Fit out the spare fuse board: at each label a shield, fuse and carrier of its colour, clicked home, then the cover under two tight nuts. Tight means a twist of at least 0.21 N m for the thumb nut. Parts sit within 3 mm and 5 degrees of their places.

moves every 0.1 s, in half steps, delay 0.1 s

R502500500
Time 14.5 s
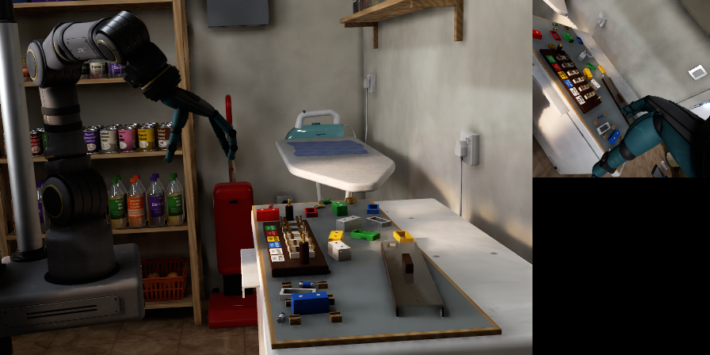C510 R470535503500600500597500523081t513490603i518589604m503589605e398495555

R502496500
R502484500e500484500
R502466500e500466500
R502448500e500450500
R502436500e500444498
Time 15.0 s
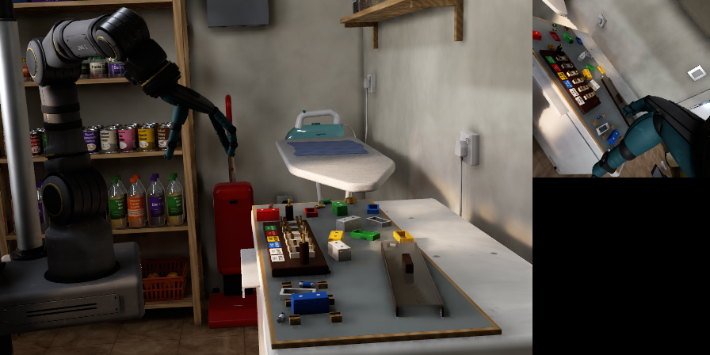C510 R470533503500600500597500523081t513490603i518589604m503589605e398493555

R502434500e502444498
R502438500e502444500
R502440500e502444500
R502444498e500444500
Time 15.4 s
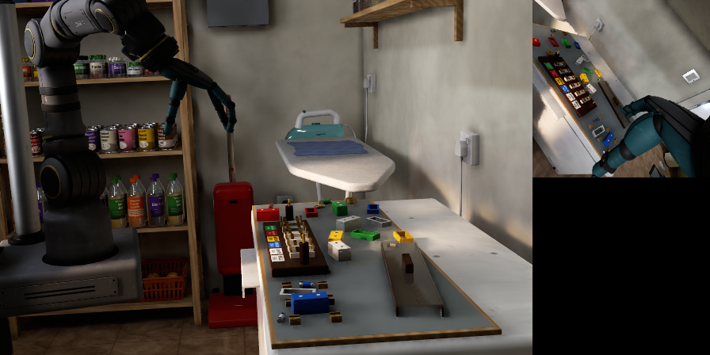C510 R470522503500600500597500523081t513490603i518589604m503589605e398484555

R502444498e500444500
R500446498e500444500
R502446500e500444500
R502452500e498444500
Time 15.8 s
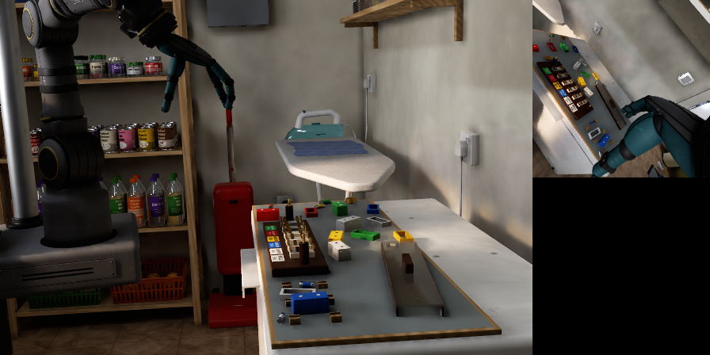C510 R470513503500600500597500523081t513490603i518589604m503589605e398475555

R502466500e498452500
hold
hold
hold
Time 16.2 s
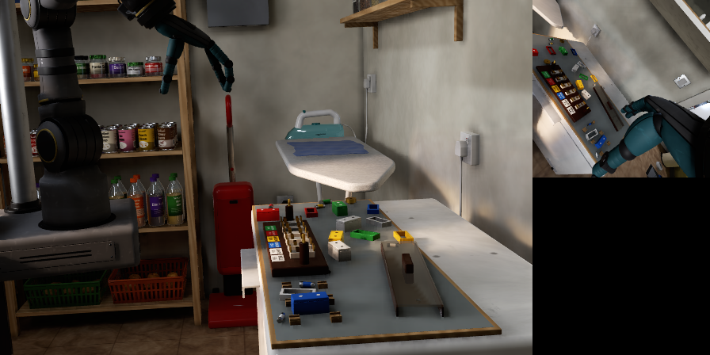C510 R470507503500600500597500523081t513490603i518589604m503589605e398467555

hold
R502498500
R504502501500502502500
R511510506503506507500
R521526511504512513500
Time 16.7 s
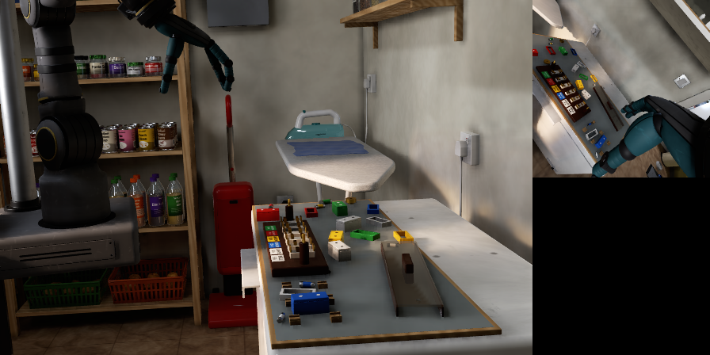C510 R470507503500600500597500523081t513490603i518589604m503589605e398467555

R533544519507518519500
R546560529508526528500
R557576539505532531500
R567588551501538535500
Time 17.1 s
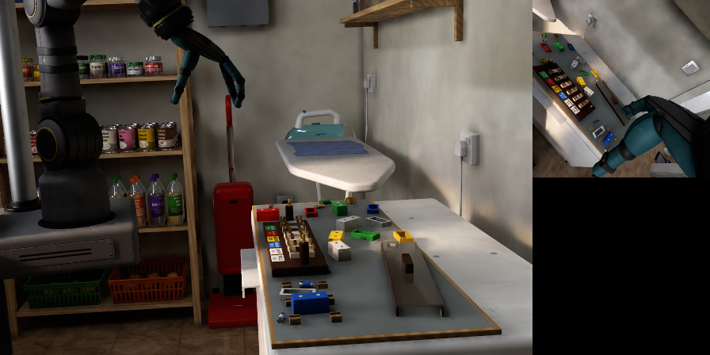C510 R475514506489599505599511512081t513490603i518589604m503589605e400467554

R577596564495542532500
R583600578488544528500
R589600593481542519500
R592598609476538509500e549506510
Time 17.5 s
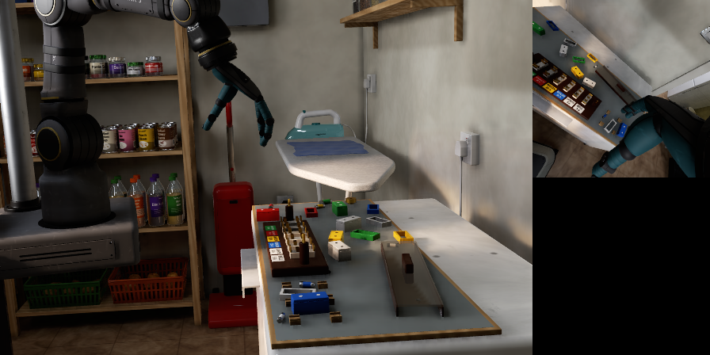C510 R486530517472596507595529489081t513490603i518589604m503589605e406467552

R592592625474532496500e549508524
R591586644476526484500e549508538
R590584666477520476500e547510550
R580574676484512469500e538510554
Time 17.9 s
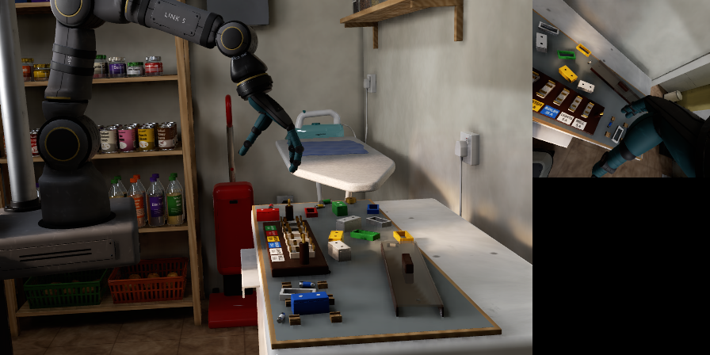C510 R500544535473596499592526470081t513490603i518589604m503590605e414468554

R559562671493504467500e526510553
R540552662501498468500e518510551
R526544650507494471500
R512534631508492477500
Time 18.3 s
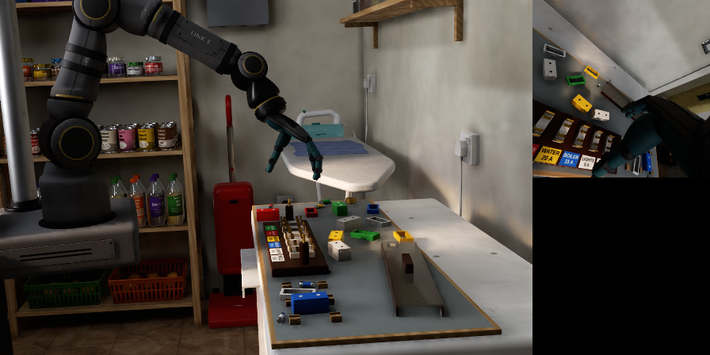C510 R510554562489599495594509466081t513490603i518589604m503590605e419470563

R504526604509492481500
R501518573508494487500
R500510542
hold
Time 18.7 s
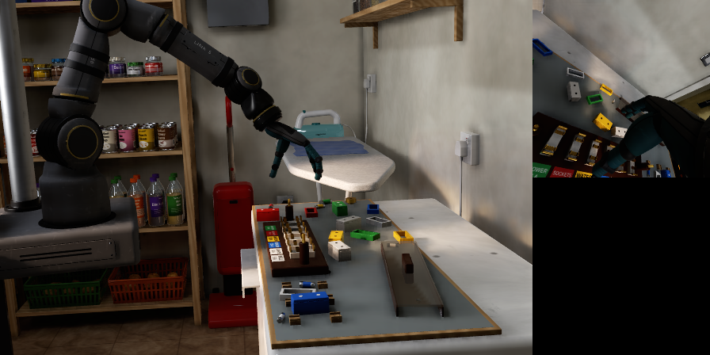C510 R512558578499600499596500470081t513490603i518589604m503590605e420471568

hold
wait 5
R503500496
hold
hold
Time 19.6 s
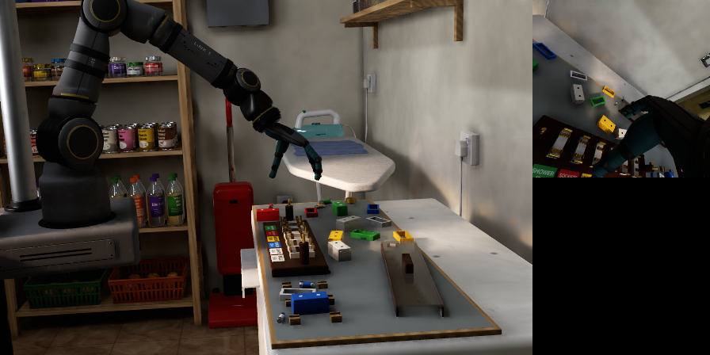C510 R511559580500600500596500471081t513490603i518589604m503590605e420471569

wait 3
Ri501500500
R500498500m501500500
Ri502500500m502500500
hold
hold
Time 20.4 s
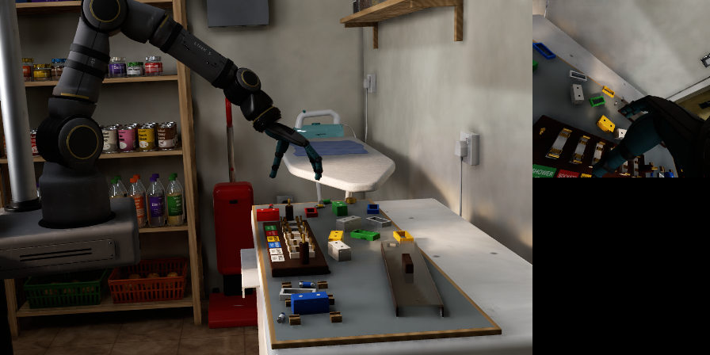C510 R512559580500600500596500471081t513490603i519589604m505590605e420471569

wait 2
R504500499i500499500
R516500498500502500500t500504501i500492501m500495500
R534500501500506500500
R564500504500514500500t500504501m500495500
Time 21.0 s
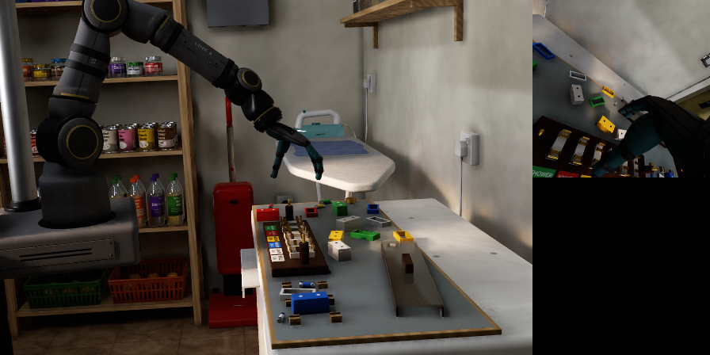C510 R513559580500600500595500470081t513491604i520584605m505587605e421472569

R594502506500520500500t500506500m500495500
R620508506500528500500t500506501i500498500m500498500
R634520509500530500500t500518502i500491501m500492500
R633546506500534500500t500502500i500499500m500499500
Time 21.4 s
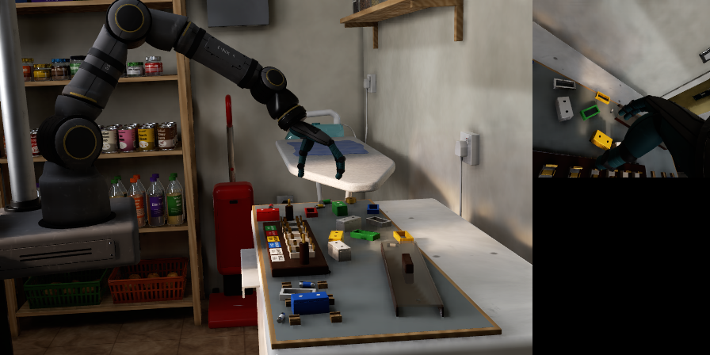C510 R527559581500600500591500459071t513498605i520580605m505582605e430477575

R618574506500534498500t500498499i500502500m500499500
R590600506500532498500
R560610503500530498500
R534600501500524498500
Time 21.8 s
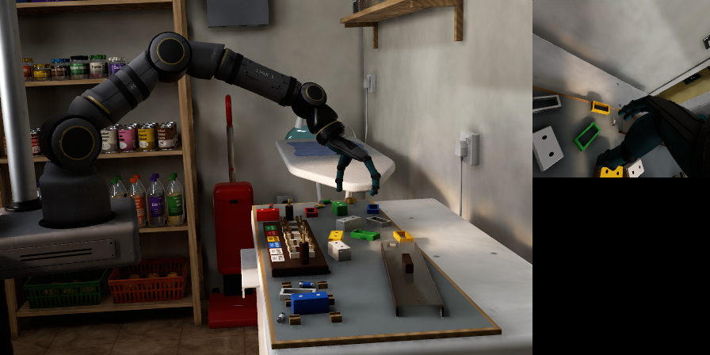C510 R545570582499600500582501443068t513499605i520580606m505580605e448495581

R516580500500518498500
R506548499500510498500
hold
hold
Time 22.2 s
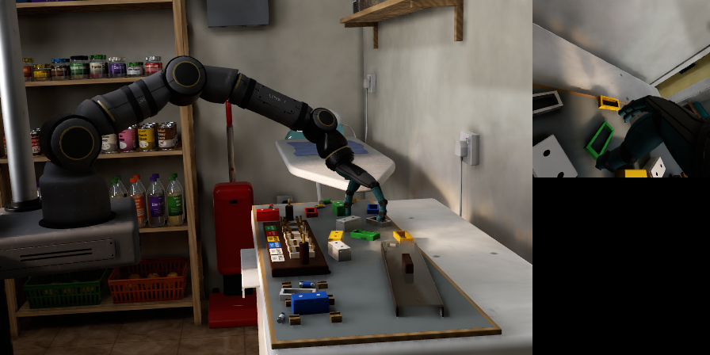C510 R548583582499600500576500435070t513498604i520580606m505580605e455507584

R500502500
hold
hold
R500502500
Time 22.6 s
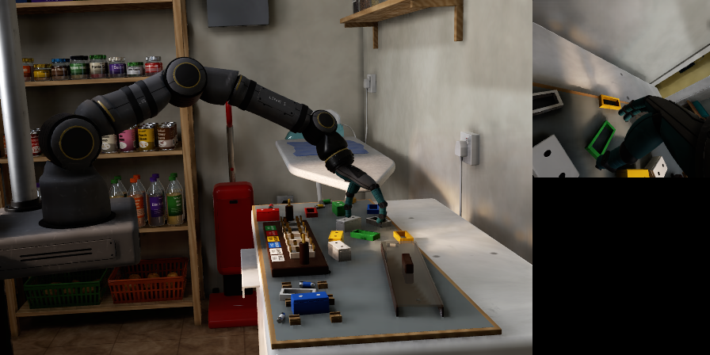C510 R548583582500600500576500435070t513498604i520580606m505580605e455508584

R500506498
R500510498500502500500
R500512498
R500514500
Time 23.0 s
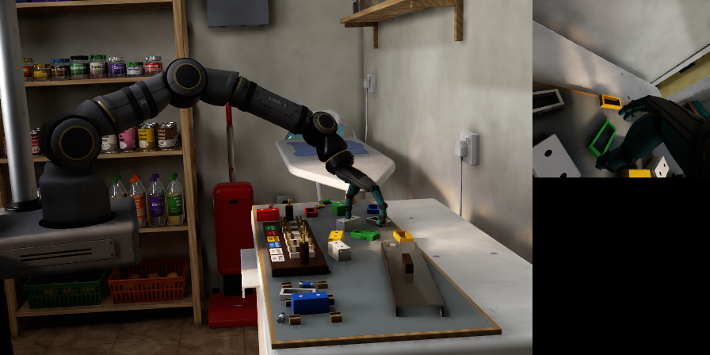C510 R548585582500600500576500435070t513498604i520580606m505580605e455508584

R500514500
R500516500
R500516498
R500516498
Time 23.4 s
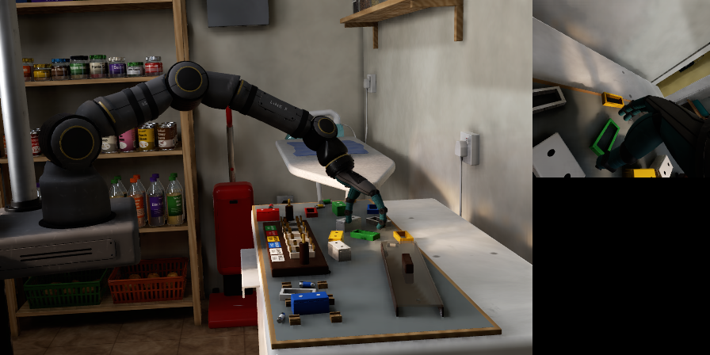C510 R549587583500600500576500435070t513498604i520580606m505580605e455510585

R500514498
R500514498
R500514500502502498500
R500516500
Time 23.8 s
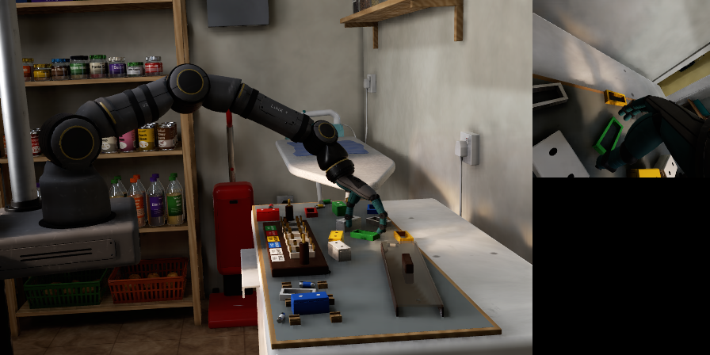C510 R549589582500600500576500435070t513498604i520580606m505580605e456511585

R500514500
R500514498500500500500
R500514498
R500516498
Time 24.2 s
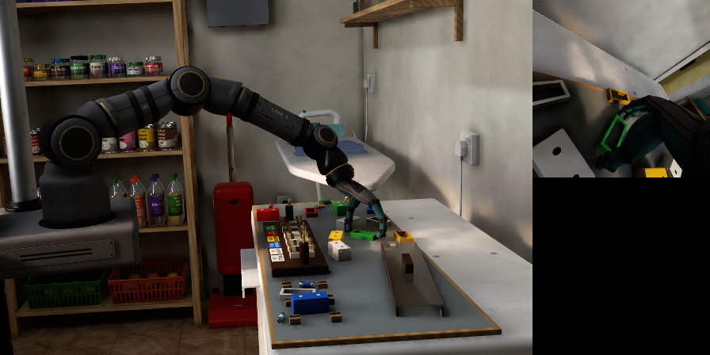C510 R549592583500600500575500434070t513498604i520580606m505580605e456513585

R500516498
R500512498
R500498500
hold
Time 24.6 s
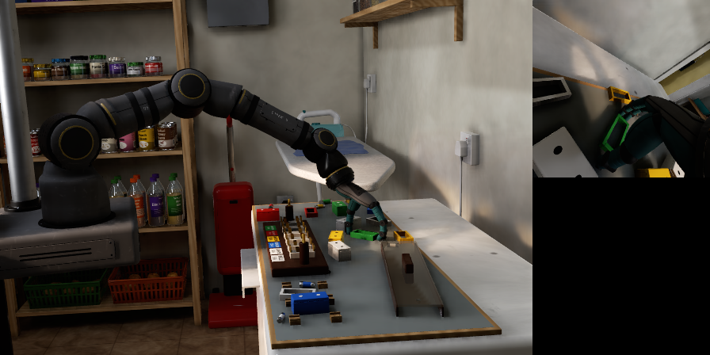C510 R549593582501600500575499434070t513498604i520580606m505580605e456514585

hold
hold
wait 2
Rt500507500i500495500m500494500
Rt500512500i500490500m500489500
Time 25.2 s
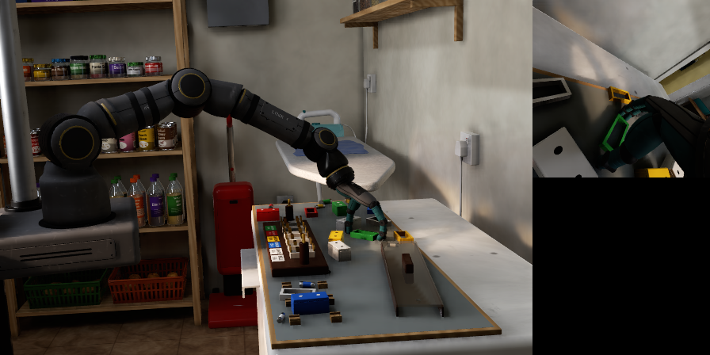C510 R549593583500600500575500434070t513498604i520580606m505581605e456514585

Rt500512500i500489500m500488500
Rt500505500i500496500m500495500
Rt500505500
Rt501516499i500495500m500494499
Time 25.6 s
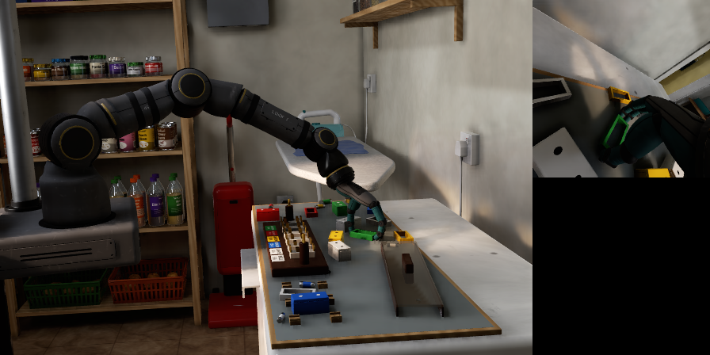C510 R549593583500600500575500434055t513505604i520573606m505573605e456514585

Rt501527496i499489499m500489498
Rt502529495i499487499m500487497
Rt502529495i499485499m500485497
Rm500484497
R498498498
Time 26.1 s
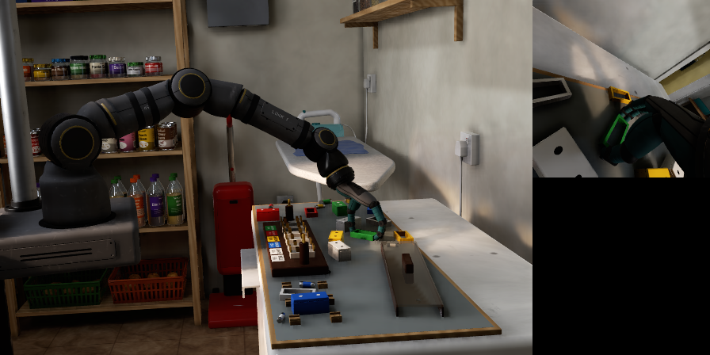C510 R549593583500600500575500434052t513508604i520573605m505573605e456514585

R498496498t502529494m500485497
R498482498500498500500
R498464500500492500500
R481442503500478500500
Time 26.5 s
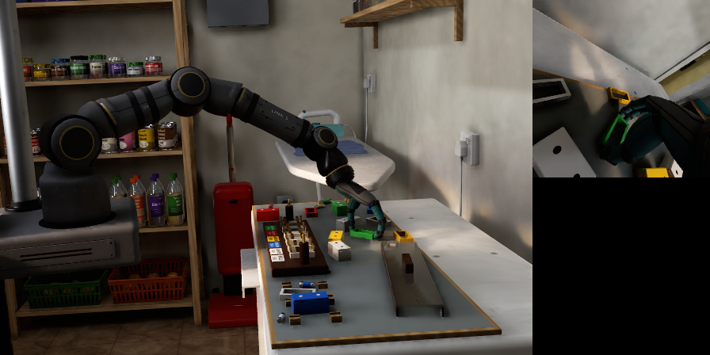C510 R549592582500600500576500435052t513508604i520572605m506572605e456513585

R448422512500458500500
R408422522500440500500
R368440532500426500500
R345466537500422500500
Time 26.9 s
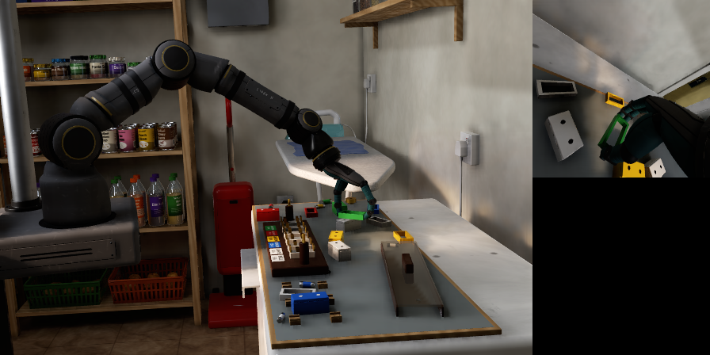C510 R540580585501600500588499453052t513508604i520572605m506572605e449499584

R336490540500422502500
R353504536500432502500
R384514529500444502500
R424516519502462502500
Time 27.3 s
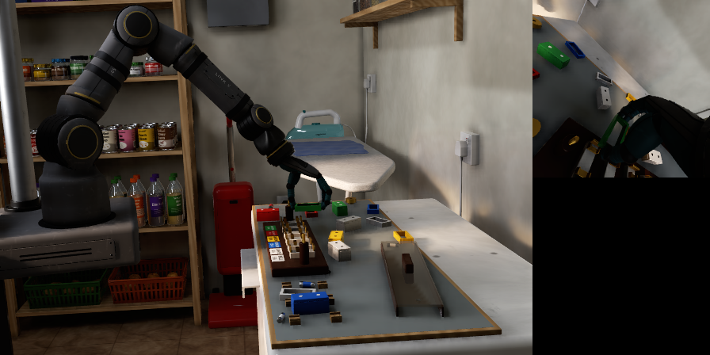C510 R516578591501600500600499493052t513508604i520572605m506572605e432481581

R460512510
R483506503
R494504499500498502500
hold
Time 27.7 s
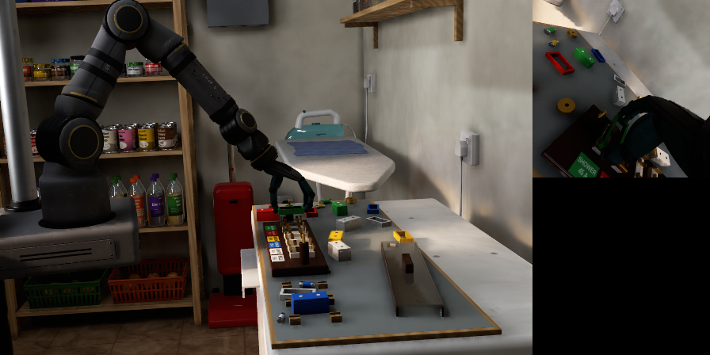C510 R508580593501600501600499505052t513508604i520572605m506572605e428478579

R500500498
hold
R502500498
R502502498
R502506498
R502510498
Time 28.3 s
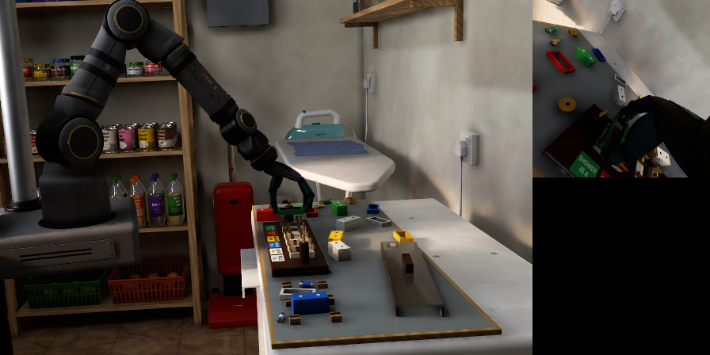C510 R508580592500600500600500506052t513508604i520572605m506572605e428478579

R500514498
R500514498
R500514500
R500514500
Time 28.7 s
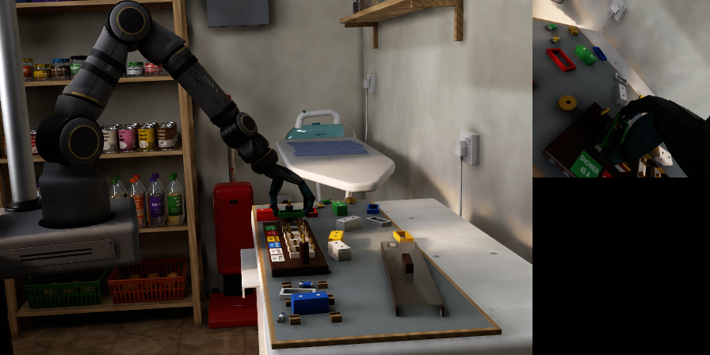C510 R509582592500600500600500505052t513508604i520572605m506572605e429479580

R502514500
R502514498
R500512498
R500514498
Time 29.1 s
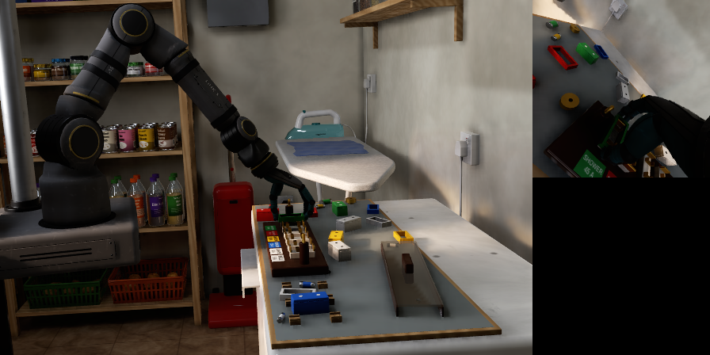C510 R509584593500600500600500505052t513508604i520572605m506572605e430480582

R500514498
R500514500
R500514500
R500512500
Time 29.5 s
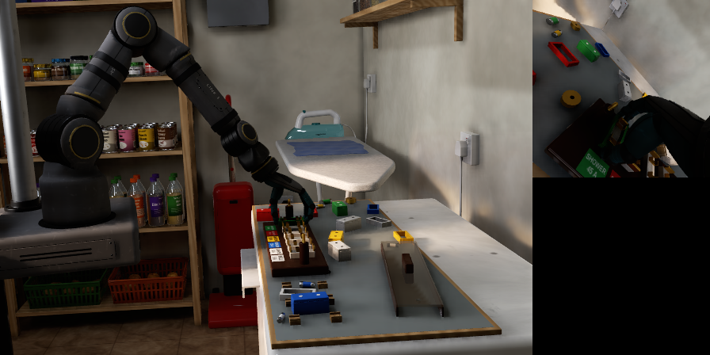C510 R509587592500600500600500505052t513508604i520572605m506572605e431481584

R500508498
hold
hold
hold
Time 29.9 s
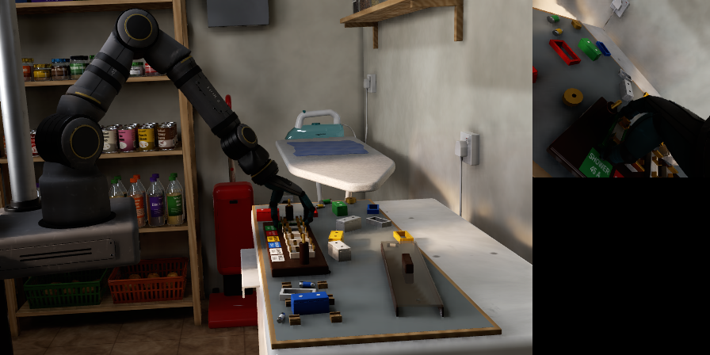C510 R508588593500600500600500506052t513508604i520572605m506572605e431482585

Rt501515499i499493500m499492499
R500500498t499500500i500499500m500499500
Rt500499500i500501500m500501500
R500496498t500499500i500502500m500502500
R500482498500498500500t500499500i500502500m500502500
R502466500500492500500t500498500i500503500m500503500
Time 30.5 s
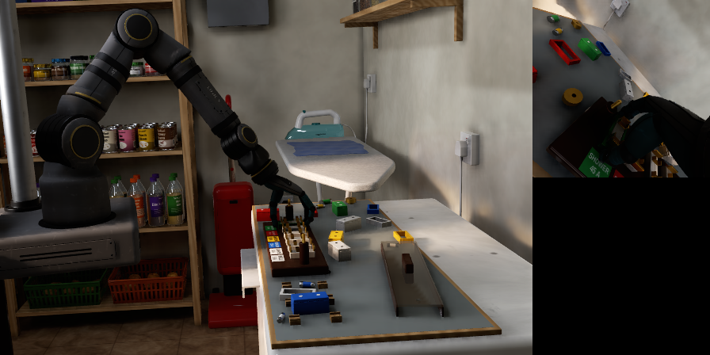C510 R508588593500600500600500506057t513505604i520574606m506574605e431482585

R503452509500480502500t500491499i500508500m500508500
R505446517500466502500t500492500
R510442526500454500500t500494500i500504500m500504500
R518446543500444500500t500499500i500499500
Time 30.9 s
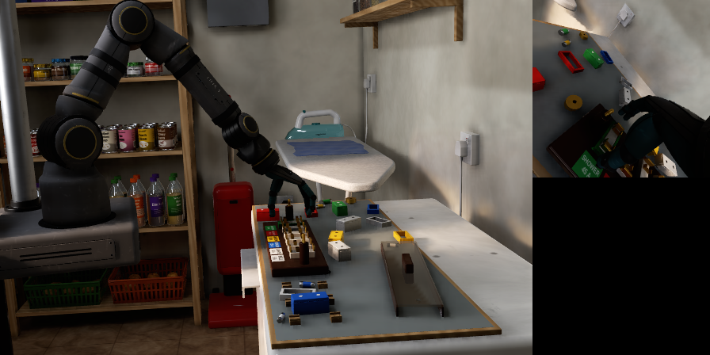C510 R509581594499600500599501517071t513498604i520582606m506581605e431478576

R523450562500436498500m500499500e542508387
R530458582502428500500i500499500e561530396
R533468598504420501500e579556407
R536480609504416501500e597584420
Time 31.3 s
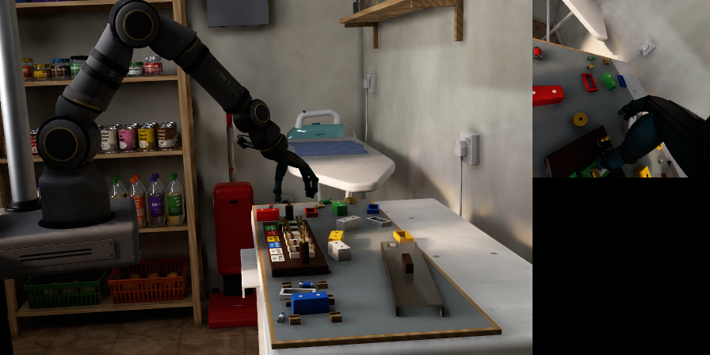C510 R512574604499600498587501550070t513498604i520580606m506581605e437478559

R537488613504412501500
R539498613504412501500
R539508613504412501500
R535526604504414501500
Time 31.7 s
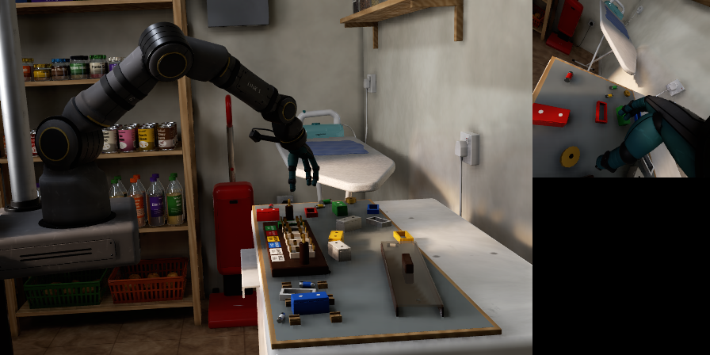C510 R518572622499600498553502584070t513498604i520580606m506581605e452492549

R530546592504418501500
R520558566502430500500
R512558540502444498500
R505544519502462498500
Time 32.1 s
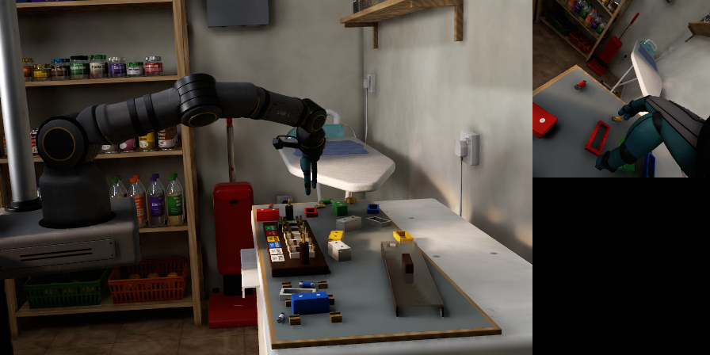C510 R522579636499600499512501599070t513498604i520580606m506581605e464516557

R501526506
hold
hold
hold
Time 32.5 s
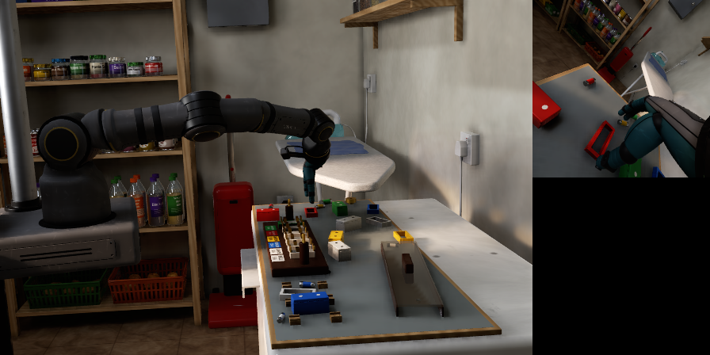C510 R523584638499600500500500600070t513498604i520580606m506581605e466524563

R500502498
R500516498498498500500
R501534496498496500500
R500548498
R498552498
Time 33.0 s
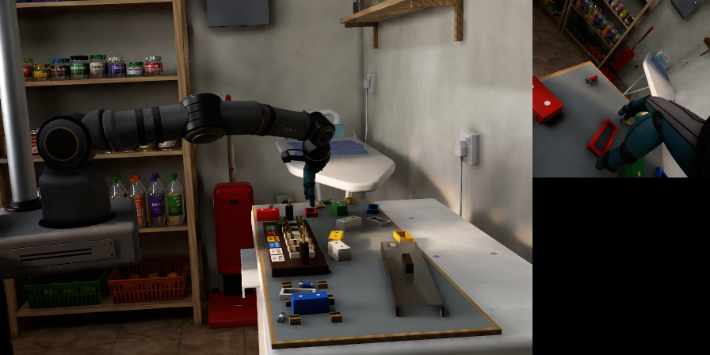C510 R523587638500600499499501600070t513498604i520580606m506581605e466526564

R500538500
hold
hold
R500502498
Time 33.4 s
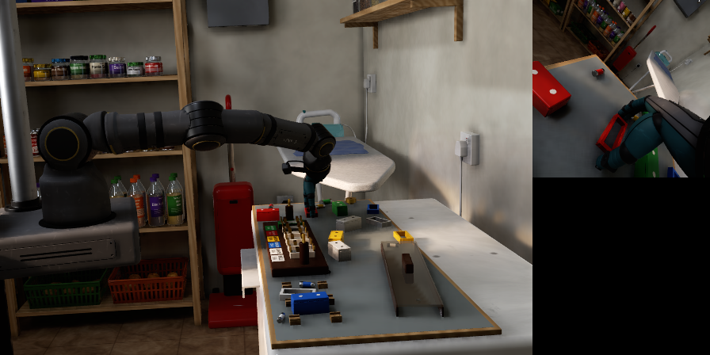C510 R523593638500600499498501600070t513498604i520580606m506581605e466529565

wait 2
Rt500507500i500496500m500494500
Rt500512500i500490500m500489500
Rt500512500i500489500m500488500
Rt500505500i500491500m500495500
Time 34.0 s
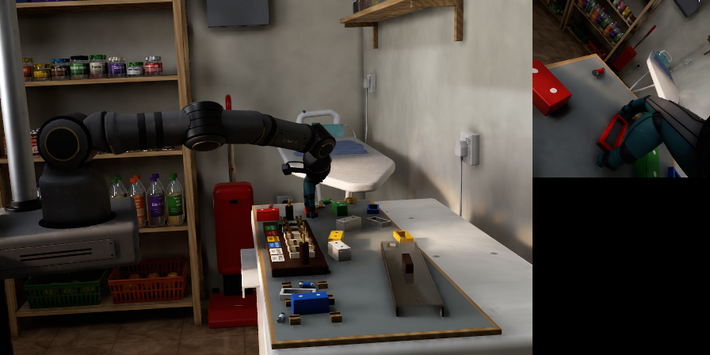C510 R523593638500600499498501600061t513503604i520576606m506576605e466529565

Rt500505500i500501500
Rt501516499i499496500m500494499
Rt502527496i499491499m499489498
Rt502529495i499487499m499487497
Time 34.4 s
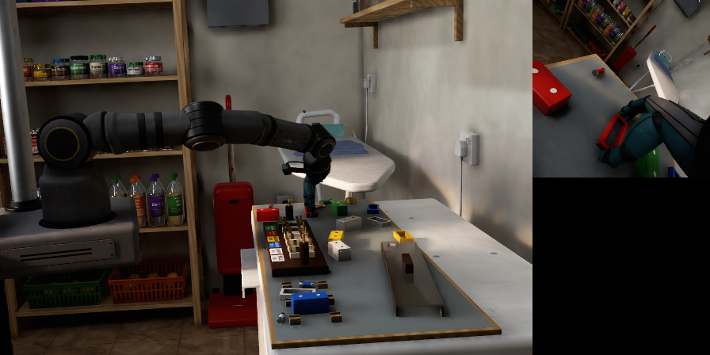C510 R523593638500600499498501600054t513506604i520573606m506573605e466529565

R500496500t502529495i499486499m499485497
R500494498i499485499m500484497
R500484498500502500500
R498470498500508500500t501529494
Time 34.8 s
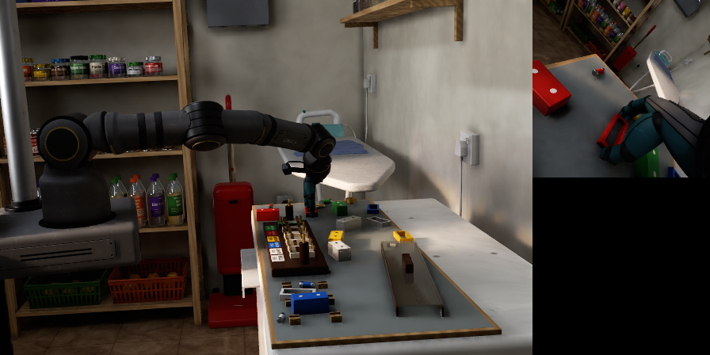C510 R523593638500600499498501600052t513508605i520573605m505573605e466529565

R499444494500522500500
R496414485500542500500
R492396462500562500500
R482392431502576500500
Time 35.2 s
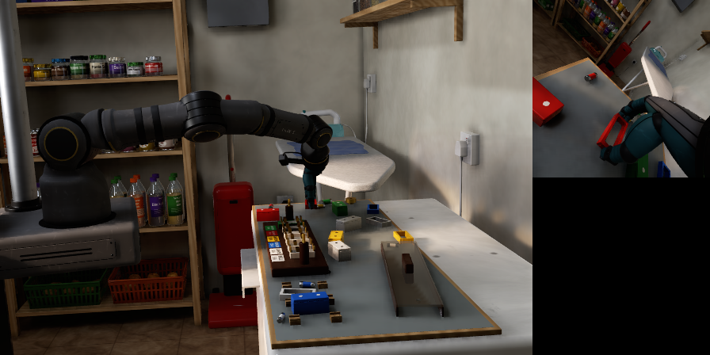C510 R523585637500600499508501600052t513508604i520573605m505572605e466522561

R475412397502582500500
R469442372500586500500
R465470359500588502500
R462488353499588504500
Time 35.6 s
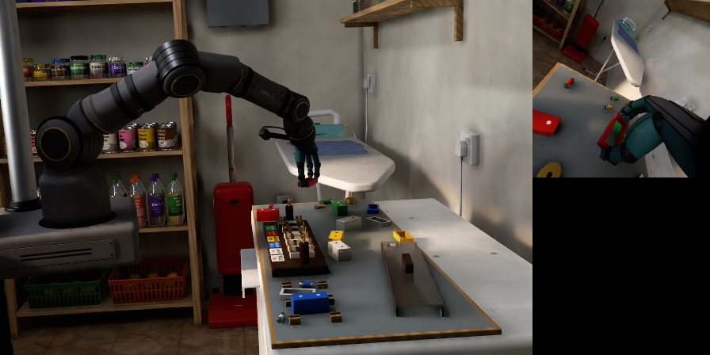C510 R520570624501600500549500587052t513508605i520573605m506572605e456497549

R463500349499588504500
R463508349500588502500
R467518361498584502500
R472532380500576500500
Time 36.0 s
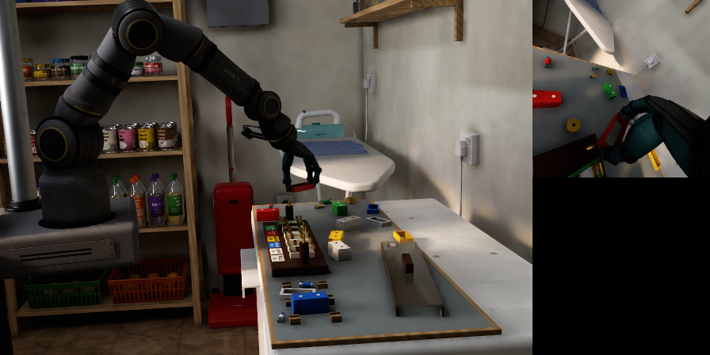C510 R514570600499600500584501554052t513508605i520573605m506572605e438479550

R478542406500566500500
R486548435500554500500
R492546462498542500500
R499532482
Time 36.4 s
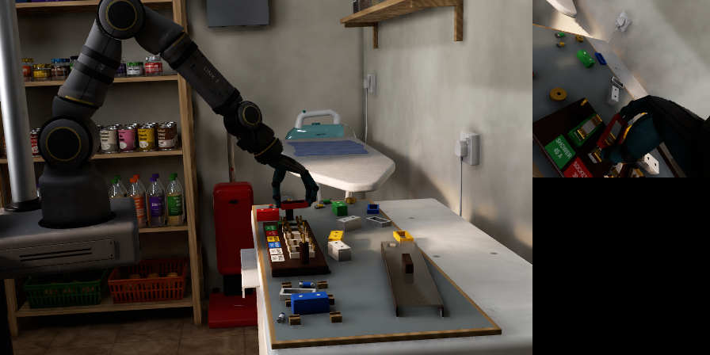C510 R510576583499600501599501517052t513508605i520573605m506572605e430474561

R501518492496512499500
R503506496
hold
hold
